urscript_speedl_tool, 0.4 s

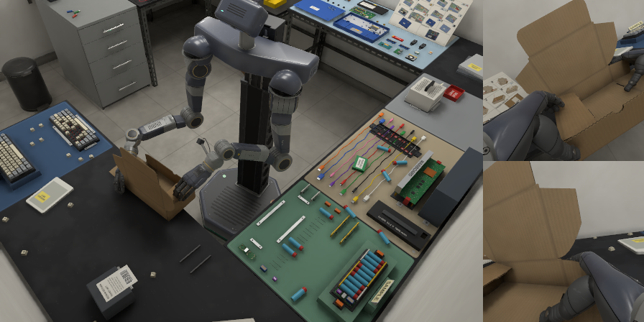R -421 1270 970, 48 53 -70, -65 -32 -69, 96, tips 26 -10 123, 21 107 124, 4 105 125, -12 106 122, -28 104 102. L -193 1220 914, -36 93 -9, 65 32 69, 82, tips 15 2 125, 21 -96 126, 4 -93 123, -12 -96 122, -27 -95 107. Base. Camera 2075, 2 75 66, 100 -3 0

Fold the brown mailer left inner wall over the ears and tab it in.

speedl(in_tool([0.000, 0.000, 0.000, 0.00, 0.00, 0.00]), a=5) # right
rq_move(0) # right
set_thumb([-0.003, -0.005, -0.001]) # right
set_index([0.000, 0.000, 0.000]) # right
set_middle([0.000, 0.000, 0.000]) # right
set_ring([0.000, 0.000, 0.000]) # right
set_little([0.000, 0.000, 0.000]) # right
speedl(in_tool([0.000, -0.001, 0.001, 0.00, 0.00, 0.00]), a=5) # left
rq_move(30) # left
set_thumb([0.000, 0.000, 0.000]) # left
set_index([0.000, 0.000, 0.000]) # left
set_middle([0.001, -0.008, 0.002]) # left
set_ring([0.000, 0.000, 0.000]) # left
set_little([0.000, 0.000, 0.000]) # left
set_base([0.000, 0.000, 0.000])
